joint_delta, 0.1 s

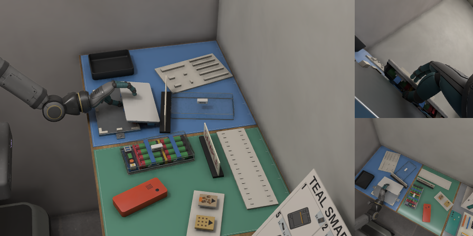R joints -34 3 -47 131 156 49 -160, 560 -35 38, 82 7 -57, 56 4 82, 35, tips 13 15 104, 18 63 105, 4 63 105. Torso joints 282. Base. Camera 435 -1280 1043, 16 74 -66, 98 -21 1

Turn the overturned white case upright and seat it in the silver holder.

R500504500497501501502499t500501500i500499499 B500500500
